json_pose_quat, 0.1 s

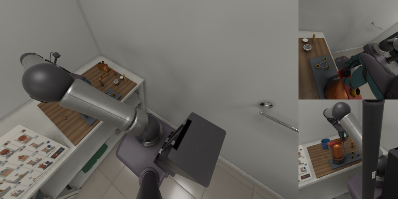R 542 14 1029, 0 0 -100, -81 -59 0, 34, tips 14 22 124, 24 71 125, 5 71 125, -10 43 56, -22 41 51. Base. Camera -17 99 1548, 30 -42 -86, -81 -58 0
{"arm": {"position": [0.542, 0.014, 1.029], "rotation": [0.001, -0.892, 0.453, -0.002], "gripper": 0.034, "thumb": [0.014, 0.022, 0.124], "index": [0.024, 0.071, 0.125], "middle": [0.005, 0.071, 0.125], "ring": [-0.010, 0.043, 0.056], "little": [-0.022, 0.041, 0.051]}, "base": [0.000, 0.000, 0.000]}

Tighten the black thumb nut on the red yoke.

{"arm": {"rotation": [0.001, -0.988, 0.153, -0.001], "gripper": 0.041, "thumb": [0.015, 0.018, 0.124], "index": [0.024, 0.074, 0.125], "middle": [0.006, 0.075, 0.125], "ring": [-0.010, 0.041, 0.061], "little": [-0.021, 0.040, 0.055]}}
